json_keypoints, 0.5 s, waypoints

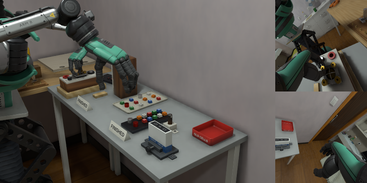R 262 -479 343, 1 -1 -100, 77 -63 1, 60, tips 15 9 124, 21 84 125, 4 84 125, -12 85 122, -27 87 109. L 398 339 115, 0 -1 -100, 94 34 -1, 9, tips 16 -34 124, 23 -58 125, 6 -58 125, -10 -42 56, -22 -42 51. Base. Camera -43 -1186 645, 43 82 -39, 88 -47 -3
{"right": {"points": [261.2, -477.1, 462.8, 231.1, -453.5, 342.3, 293.0, -504.1, 343.4], "thumb": [15.2, 9.4, 124.2], "index": [21.0, 84.2, 125.4], "middle": [4.1, 84.5, 125.3], "ring": [-12.4, 85.1, 121.7], "little": [-27.4, 86.5, 109.4]}, "left": {"points": [397.9, 340.4, 235.2, 411.4, 344.1, 115.2, 384.1, 334.4, 115.3], "thumb": [15.7, -34.2, 124.1], "index": [23.4, -58.4, 125.1], "middle": [6.2, -57.7, 124.8], "ring": [-10.3, -42.2, 56.2], "little": [-21.8, -41.6, 50.8]}, "base": [0.0, 0.0, 0.000]}

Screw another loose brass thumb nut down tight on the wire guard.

{"right": {"points": [260.3, -477.9, 463.5, 230.0, -454.1, 343.0, 292.3, -505.0, 344.1], "thumb": [15.2, 8.8, 124.4], "index": [21.0, 84.6, 125.5], "middle": [4.1, 84.7, 125.3], "ring": [-12.4, 84.9, 121.7], "little": [-27.4, 86.6, 109.4]}, "left": {"points": [398.5, 339.4, 235.2, 415.0, 343.1, 115.1, 380.4, 335.4, 115.4], "thumb": [15.9, -30.3, 124.6], "index": [23.7, -62.6, 125.2], "middle": [6.2, -61.9, 125.0], "ring": [-9.6, -41.4, 56.7], "little": [-21.0, -40.7, 51.7]}, "base": [-0.1, 0.2, 0.000]}
